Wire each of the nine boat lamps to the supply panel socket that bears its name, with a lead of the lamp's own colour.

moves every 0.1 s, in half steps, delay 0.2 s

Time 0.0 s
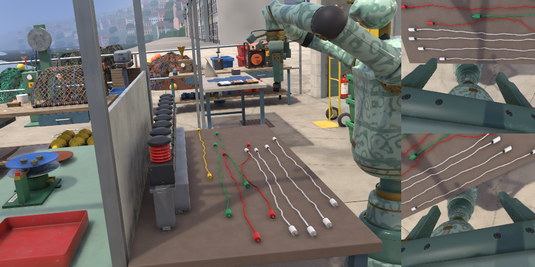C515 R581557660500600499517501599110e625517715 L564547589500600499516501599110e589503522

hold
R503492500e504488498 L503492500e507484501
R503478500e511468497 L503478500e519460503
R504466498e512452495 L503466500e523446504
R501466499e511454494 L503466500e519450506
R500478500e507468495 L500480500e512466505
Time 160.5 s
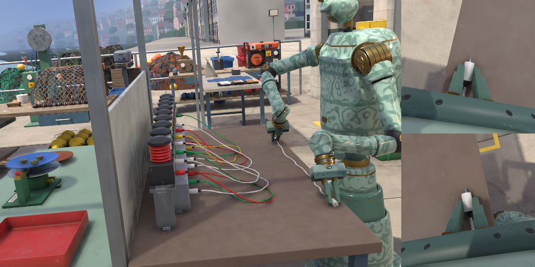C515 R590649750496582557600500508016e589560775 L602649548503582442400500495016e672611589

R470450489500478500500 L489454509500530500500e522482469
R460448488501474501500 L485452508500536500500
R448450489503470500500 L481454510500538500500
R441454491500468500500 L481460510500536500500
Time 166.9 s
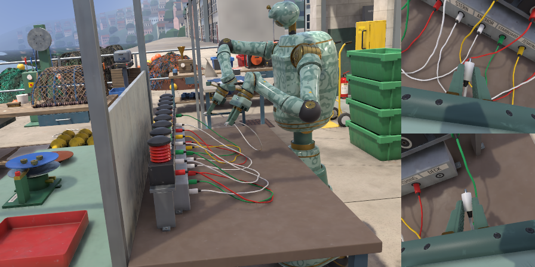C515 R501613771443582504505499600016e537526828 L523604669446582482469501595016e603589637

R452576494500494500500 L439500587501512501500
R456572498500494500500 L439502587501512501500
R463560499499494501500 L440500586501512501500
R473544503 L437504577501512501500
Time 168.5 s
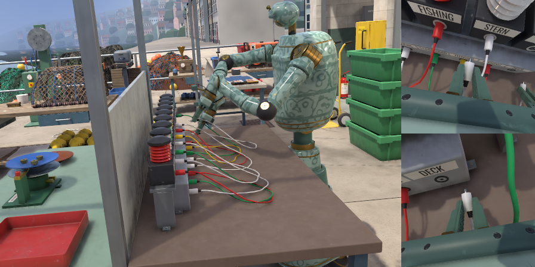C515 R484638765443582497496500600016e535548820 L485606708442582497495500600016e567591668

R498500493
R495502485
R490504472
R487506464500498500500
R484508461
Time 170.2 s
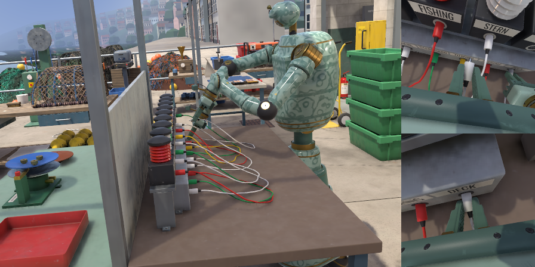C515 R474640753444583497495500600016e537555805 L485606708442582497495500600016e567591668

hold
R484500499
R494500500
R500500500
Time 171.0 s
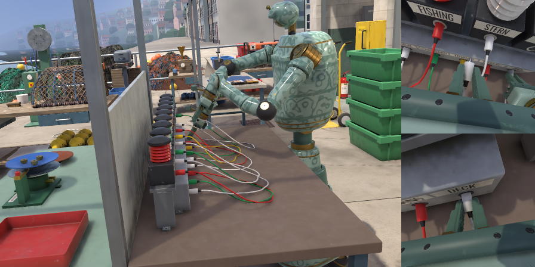C515 R474640753442582497495500600016e537554806 L484606708442582497495500600016e567591667

R504498498
R507492501
R512482505
R523466510
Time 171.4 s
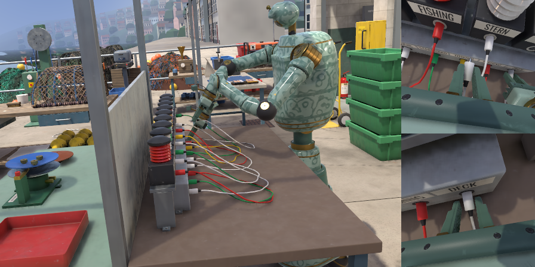C515 R474640753442582497495500600027e537554805 L485606708442582497495500600016e567591668

R534450516
R544438526
R549428535 L501498501
R552426544 L498500511
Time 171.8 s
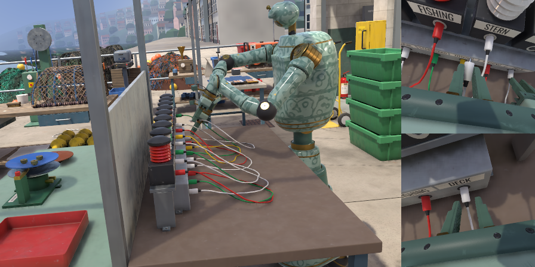C515 R480632756442582497495500600027e535547810 L485606708442582497495500600016e567591668

R550428552 L494502522
R544438565 L488504538
R534450576 L483506555
R525464589 L477508571
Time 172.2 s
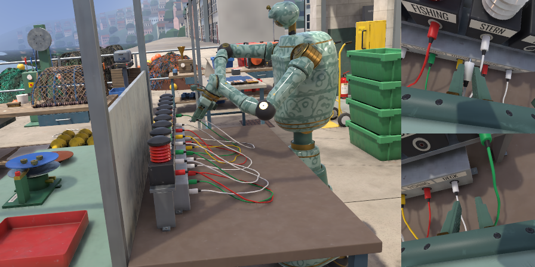C515 R491616766442582497495501600027e536532823 L483607711442582497495500600016e566591669

R518474597503500500500 L473508578500500500500
R512482591 L476508572
R509486577500500500500 L480506562500500500500
R506492556 L487504545
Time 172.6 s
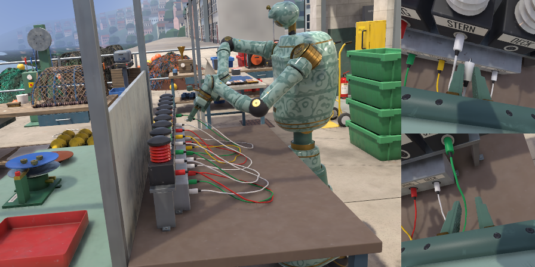C515 R496609785442582497495500600027e541523841 L478609726443582497495500600016e561589681

R505494537 L493502529
R502496518 L497502513
L499500501
hold
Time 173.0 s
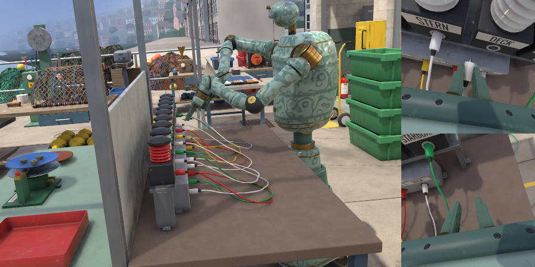C515 R497608796443582497495500600027e547521853 L475610735443582497495500600016e558587690

hold
L499500507
L495502514
L489506525e488484516
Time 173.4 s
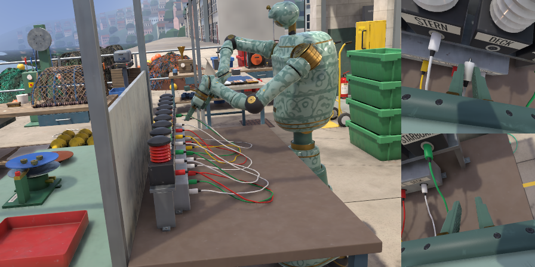C515 R497608796443582497495500600027e547521854 L475610735443582497495500600016e558587690

L484508534
L479508535
L479506532
L480504522
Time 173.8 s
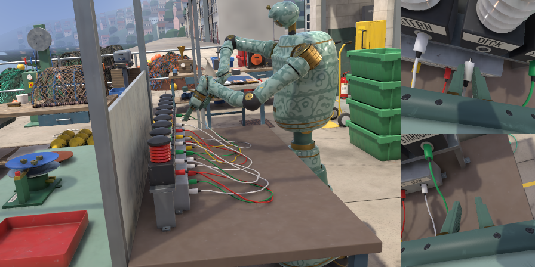C515 R497608796443582497495500600027e547521853 L472611740443582496494500600016e555584694

L481502512
L482500505
L482498500
L482498500
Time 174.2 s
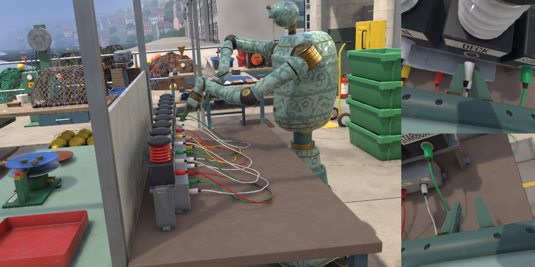C515 R497608796443582497495500600027e547521853 L467613745443582497494500600016e553580700

L482498500
L482498500
L479498500
L482498500
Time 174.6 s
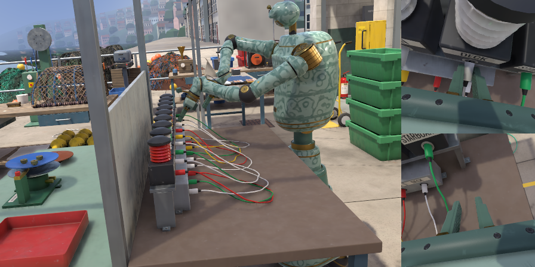C515 R497607796442582497495500600027e547521853 L464613745444583497494500600016e551577702

L482500500
hold
hold
L490500499
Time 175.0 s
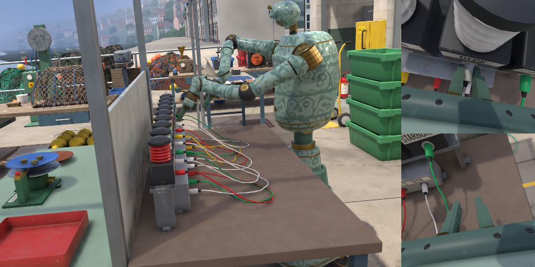C515 R498607796442582497495500600027e547521853 L464613745444583496494501600016e551575704

L497500500
L503500500
L507500501
hold
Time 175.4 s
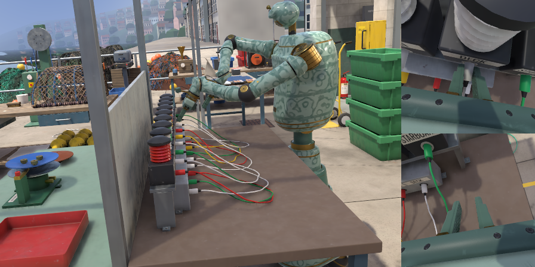C515 R497608796443582497495500600027e547521854 L464613745444582496494500600016e551576703

hold
R513488501 L504500501501500499511
R523478501500500500540 L504498501
R537462503500500500540 L506492500
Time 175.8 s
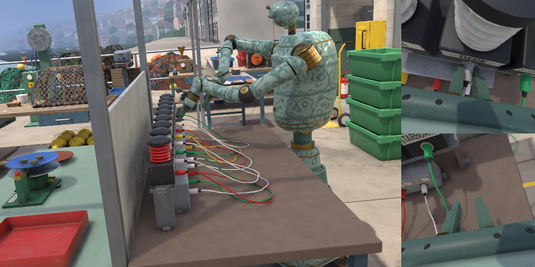C515 R497607796443582497495500600027e547521854 L464613745442582497495500600018e552577702

R548448503500500500540 L511484499
R555442504501500501540 L521470500
R555444504503500500531 L534458501
R543458503501500499500 L550452501
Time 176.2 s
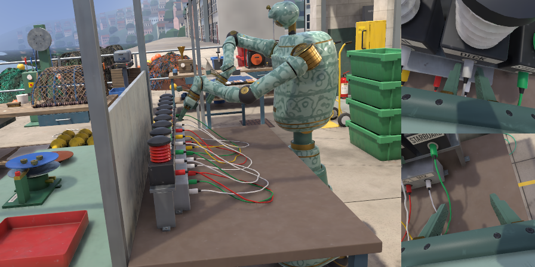C515 R506598796442582497495500600094e551516857 L466611745443582497494500600027e552577701

R526472501 L562452502e513524488
R513486501 L575458503
L584466502499500499500
L591472503
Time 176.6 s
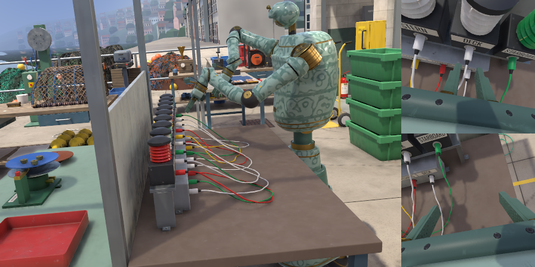C515 R513590797443582497495500600110e556509860 L477600746443582497495499600027e554582699

L587478505e535540518
L554488503e508510491
L520496502e475474459
Le458450442
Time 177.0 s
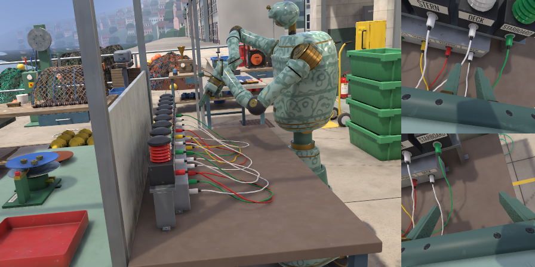C515 R514590797443582497495500600110e556509860 L495595747442582498495499600027e561591701

L500500500e457438440
L501500501e460430446
Le462426450
Le466420457
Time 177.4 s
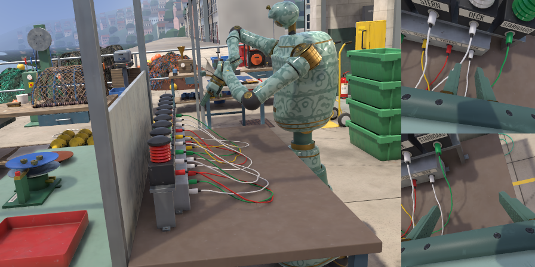C515 R513590797443582497495500600110e556509860 L496595747442582497495500600027e555582690

L503500500501502499540e472420465
L534492501501502499540e481440473
L571482502500500497540e489458479
L582478504500500497540e492464488
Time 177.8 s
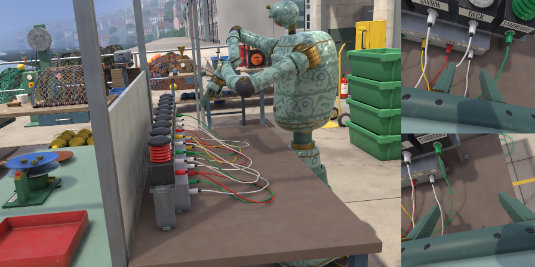C515 R513590797443582497495500600110e556509860 L497595747442582497495500600060e547566681

L575482503500500500531e493468493
L557488502e494478498
L537492501
L520494502
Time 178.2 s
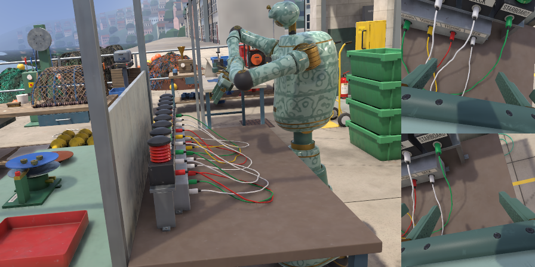C515 R514590797443582497495500600110e556509860 L513591747442582497495500600109e545557677

hold
hold
hold
hold
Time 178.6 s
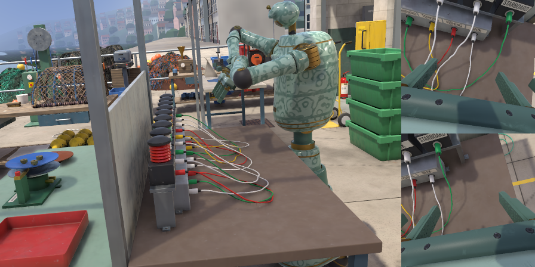C515 R514590797443582497495500600110e556509860 L516590748443582497495500600109e545555678

hold
hold
hold
hold
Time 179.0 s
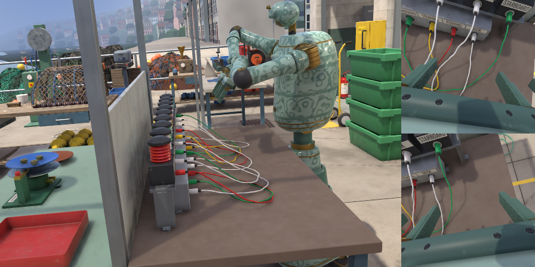C515 R514590797443582497495500600110e556509860 L516590748443582497495500600109e545555678

hold
hold
hold
hold
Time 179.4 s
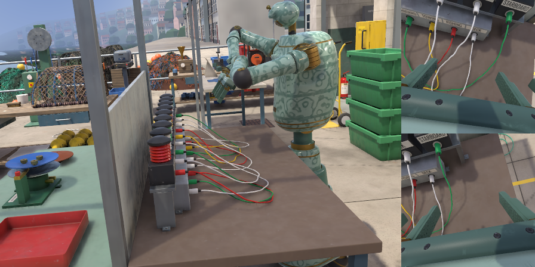C515 R514590797443582497495500600110e556509860 L516590748443582497495500600109e545555678

done
